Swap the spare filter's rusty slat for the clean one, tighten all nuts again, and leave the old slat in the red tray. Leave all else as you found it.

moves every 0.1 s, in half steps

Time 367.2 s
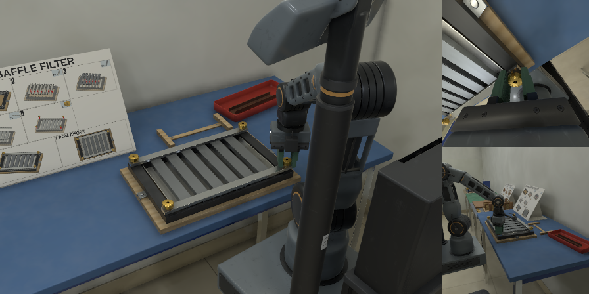C534 R544680501499600500600501499023e558590427

R502502501501612498500
R500502500499612498500
R500502500499612498500
R500502500499612498500
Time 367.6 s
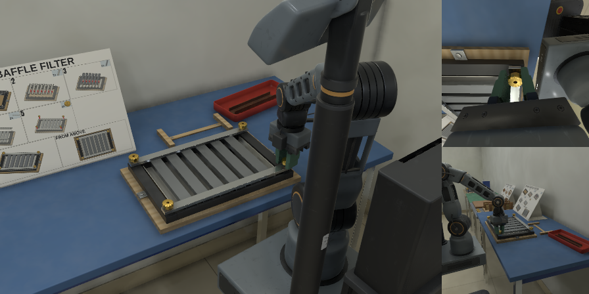C534 R544680501499600500557501418023e558591427

R500502500499612498500
R500502500499612498500
R500502500499612498500
R500502500499612498500
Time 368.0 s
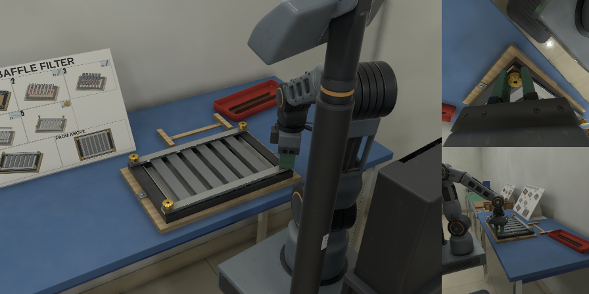C534 R544681501500600500476500403023e558591427

R500502500499612498500
R500502500498604499500
R500502500500564500500
hold
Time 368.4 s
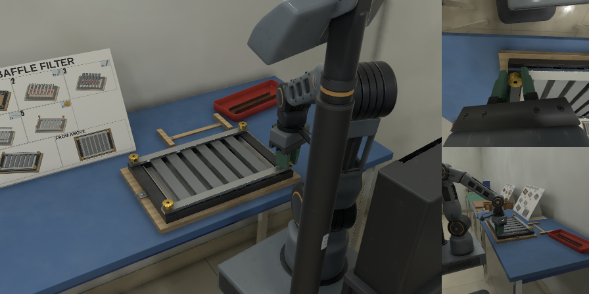C534 R544681501500600500425500434023e558591427

hold
R500502500498500499500
hold
hold
R500502500500500500510
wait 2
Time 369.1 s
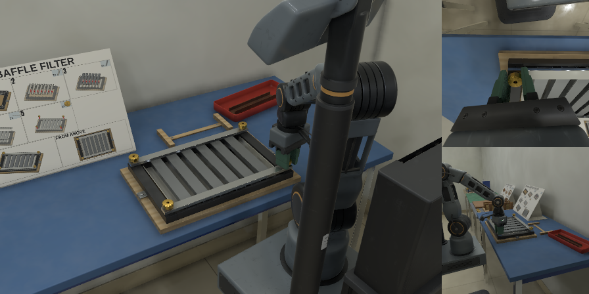C534 R544681501500600500424500435025e558591427

hold
R500500500500490500500
R500500500500452500500
R500500500500410500500
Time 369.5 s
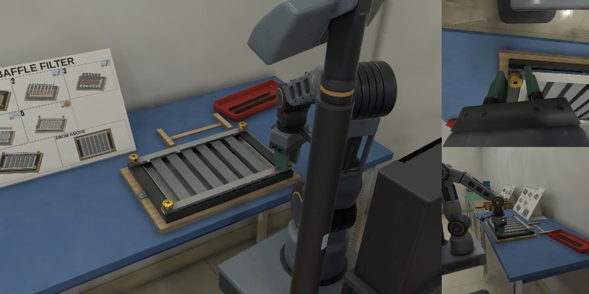C534 R544681501500600500436500424033e558590427

R500500500500392500500
R500500500499390502500
R500500500499388502500
R499500502500388500500
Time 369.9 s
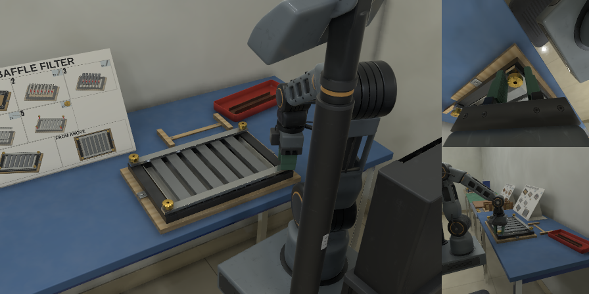C534 R544681501500600500513500401033e558590428

R500500500500388500500
R500498500499388502500
R500498500499388502500
R500500500500390500500
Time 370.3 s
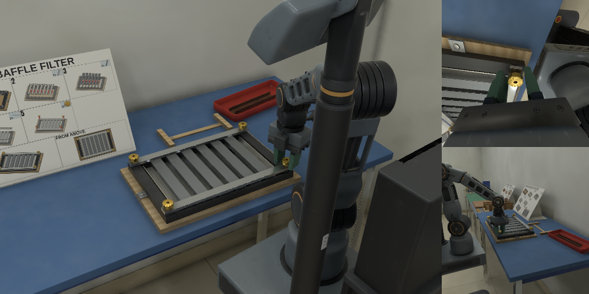C534 R543681501500600500583500444033e558590428

R500500500500390500500
R500500500499388502500
R500500500499388502500
R500500500500388500500
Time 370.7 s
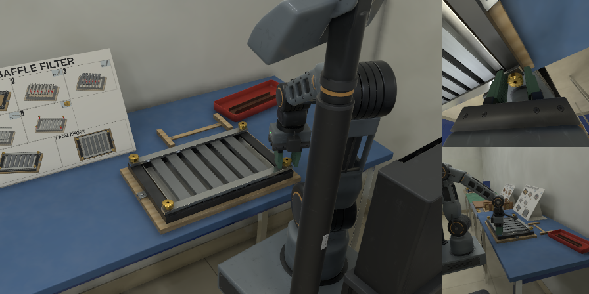C534 R543681501500600500597500525033e558590428

R500500500500388500500
R500500500500388500500
R500500500499390502500
R500500500499390502500
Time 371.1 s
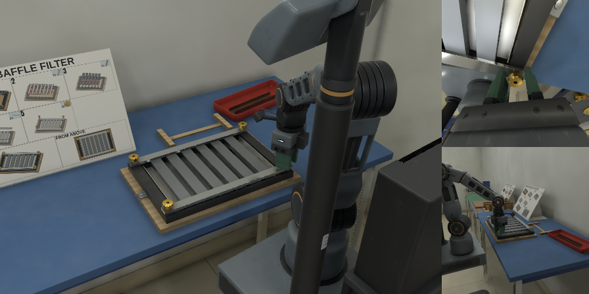C534 R543681501500600500546500589033e558590428

R502500501500388500500
R502498501500388500500
R500498500499388502500
R499500502499390502500
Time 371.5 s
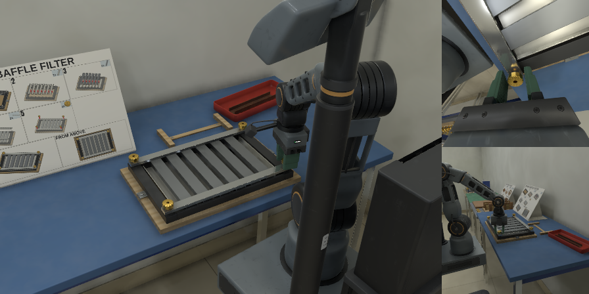C534 R544680501500600500463500593033e558590428

R499500502499390502500
R500500500502388501500
R500500500502388501500
R500500500499396502467
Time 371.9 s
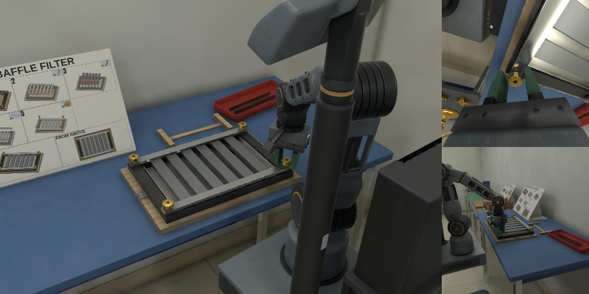C534 R544680501500600500406500534033e558590427

R500500500499436502500
R500500500500478500500
hold
R500500500
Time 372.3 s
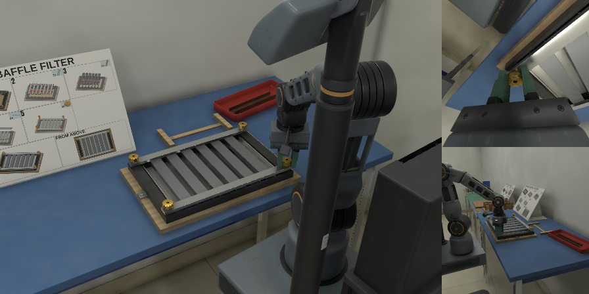C534 R544680501500600500400500506024e558590428

hold
R500500500500508500500
R500500500500546500500
R500500500500588500500
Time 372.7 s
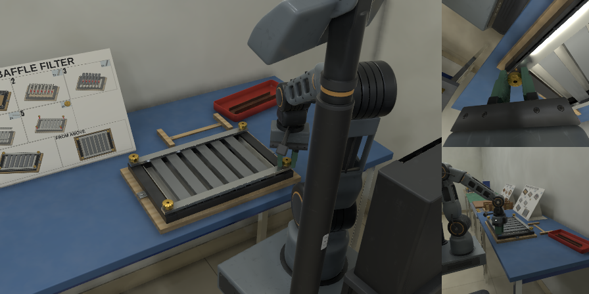C534 R544680501500600500402500521023e558590428

R500500500501608498500
R500500500501612498500
R500500500501612498500
R500500500499612498500
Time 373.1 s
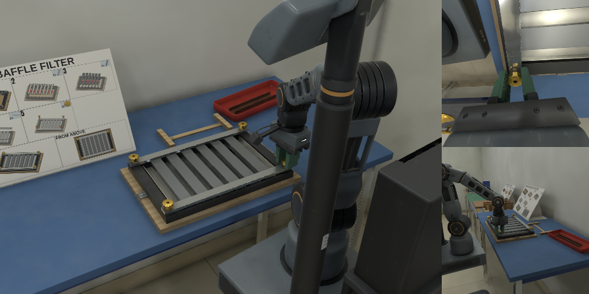C534 R544680501500600500450499586023e558591427

R498500499499612498500
R498500499499610498500
R498500501498612499500
R499500502500612500500
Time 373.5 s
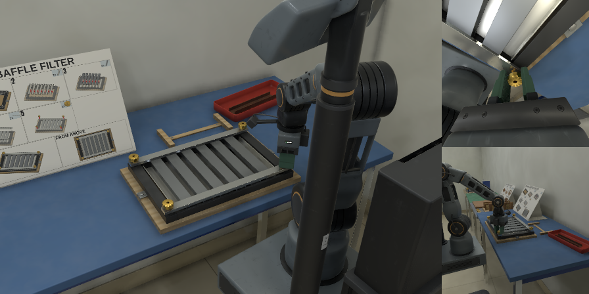C534 R544681501500600500531500595023e558591427

R499500502501612498500
R499500502499612498500
R499500502498610499500
R499500502500610500500
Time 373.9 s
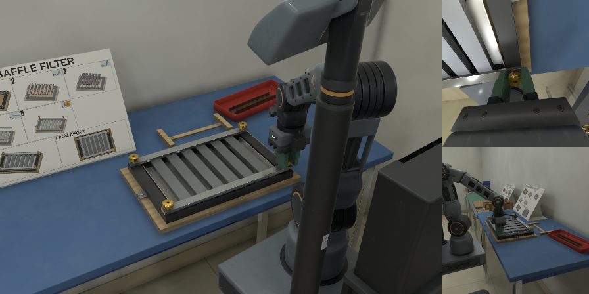C534 R544681501500600500592500540023e558590427

R499500502501612498500
R499500502501612498500
R499500502501612498500
R499500502501612498500
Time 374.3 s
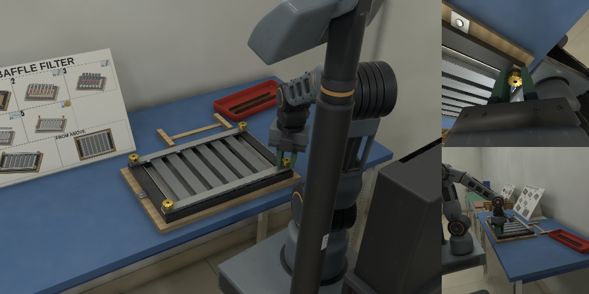C534 R543681501499600500590501457023e558591427

R501500502499610498500
R501500502499610498500
R501500502499612498500
R501500502499612498500
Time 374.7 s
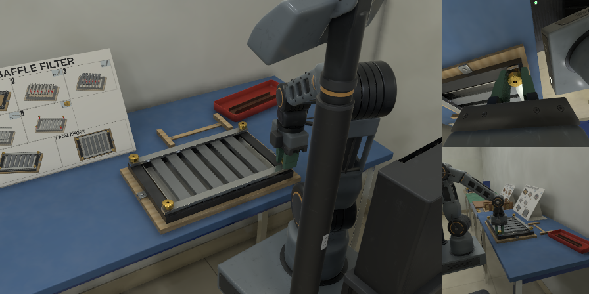C534 R543681501499600500528500404023e558590427

R502500501499612498500
R502500501499612498500
R502500501499612498500
R502500501499604498500
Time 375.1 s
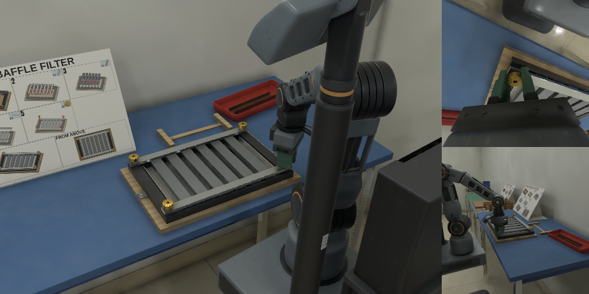C534 R543681501499600500447500415023e558591427

R502500501499564498500
R500500500499522498500
hold
hold
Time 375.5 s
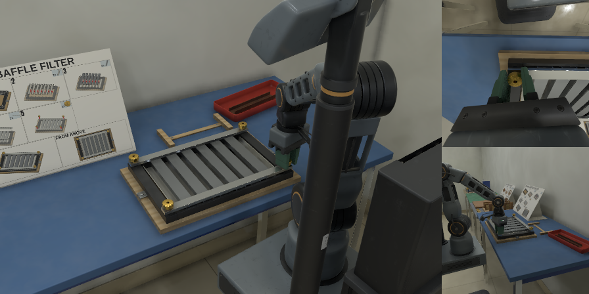C534 R543681501500600500425500434023e558590428

R500500500500500500510
hold
hold
hold
hold
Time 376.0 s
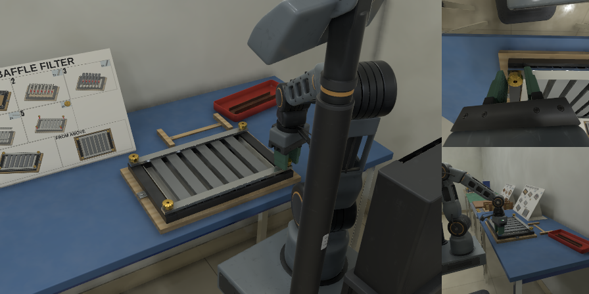C534 R543681501500600500425500434033e558590428

hold
R500500500500492500500
R500500500500452500500
R500500500500412500500
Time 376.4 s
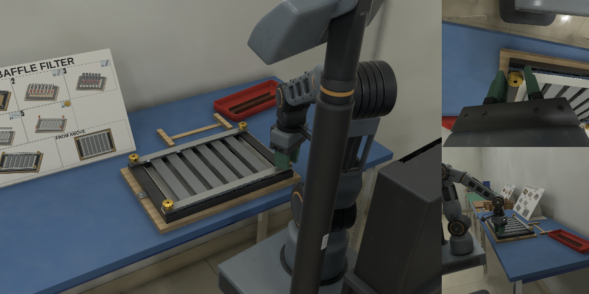C534 R543681501500600500443500418033e558590428

R500500500499392502500
R500500500499388502500
R502500501500388500500
R502500501500388500500
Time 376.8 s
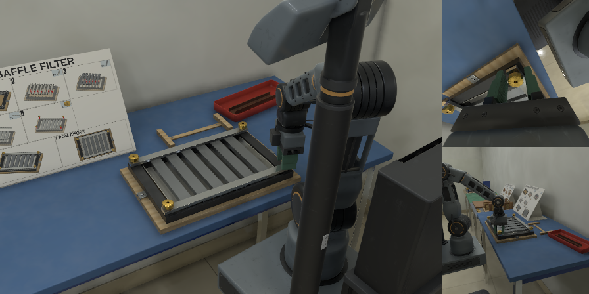C534 R544681501500600500524500403033e558590428

R500500500499390502500
R500500500499390502500
R500498500500388500500
R500498500500388500500
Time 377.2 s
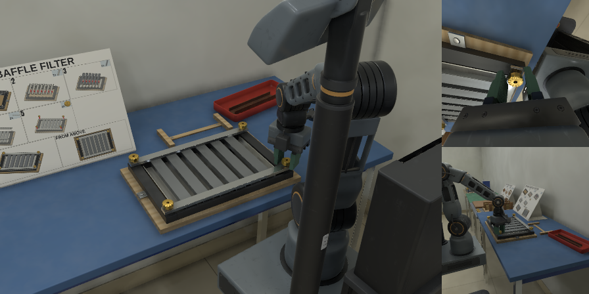C534 R544681501500600500588500453033e558590428

R500500500499388502500
R500500500499390502500
R500500500500390500500
R500500500500388500500
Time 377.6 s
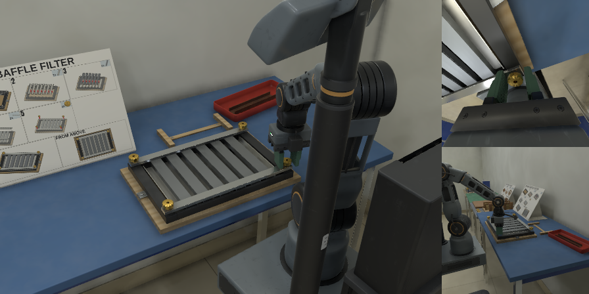C534 R544681501500600500594500535033e558590428

R500500500500388500500
R500500500499388502500
R500500500499388502500
R500500500500388500500
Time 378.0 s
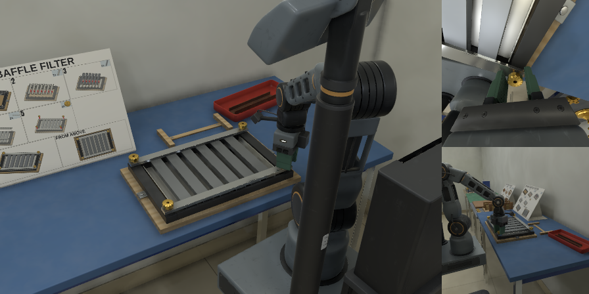C534 R544681501500600500536500593033e558590428

R500500500500388500500
R500500500499390502500
R500500500499390502500
R500500500500388500500
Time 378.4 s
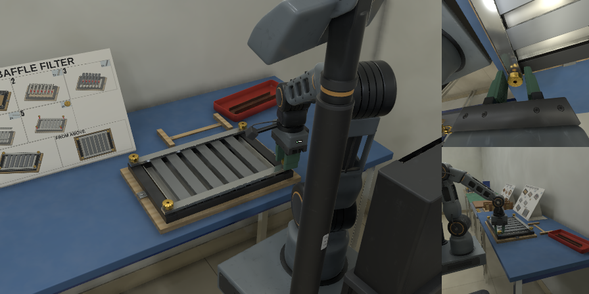C534 R543681501500600500454500589033e558590428

R500500500502388501500
R500500500499388502500
R500500500499388502500
R499500502499396502467
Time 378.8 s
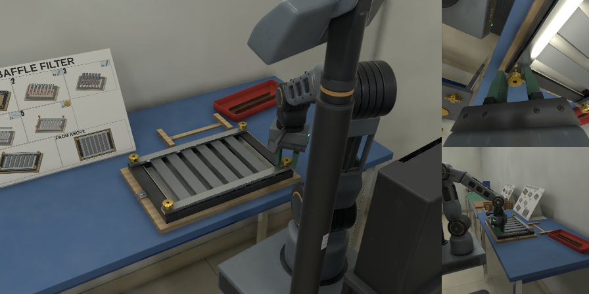C534 R543681501500600500406500534033e558590428

R500500500500436500500
R500500500500478500500
hold
hold
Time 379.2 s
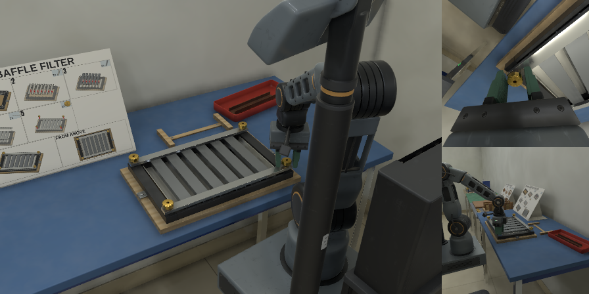C534 R543681501500600500400500506033e558590428

hold
hold
R500500500
R500500500500508500500
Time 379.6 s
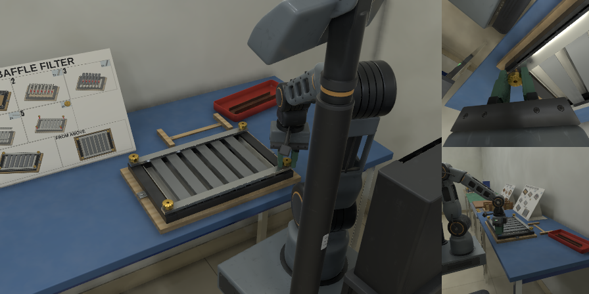C534 R544681501500600500400500507023e558590428

R500500500500548500500
R500500500501590498500
R500500500501608498500
R500500500501610498500
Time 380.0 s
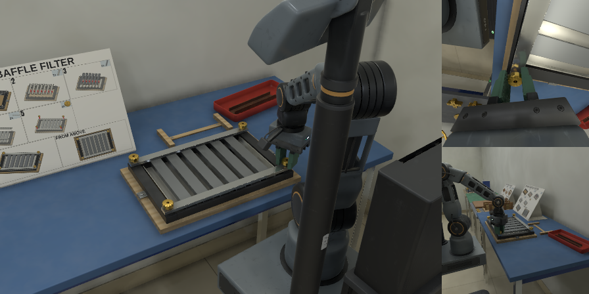C534 R544681501499600500419500559023e558590428

R500500500501610498500
R500500500499612498500
R500500500499612498500
R500500500499612498500
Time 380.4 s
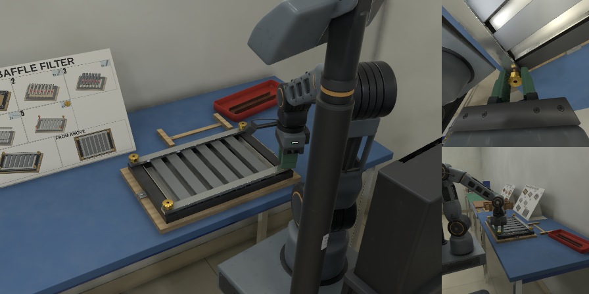C534 R544681501499600500490500599023e558591427

R500500500499612498500
R499500502499610498500
R499500502499610498500
R499500502498612499500
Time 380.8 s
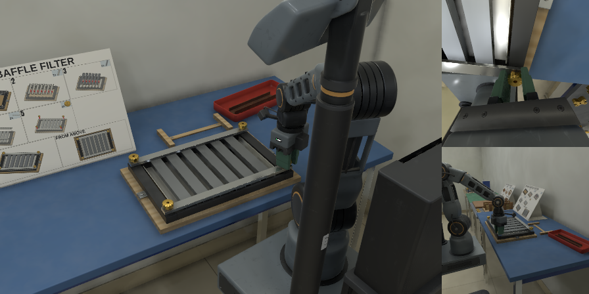C534 R544681501500600500567500574023e558590427

R499500502500612500500
R499500502501612498500
R499500502501612498500
R499500502501612498500
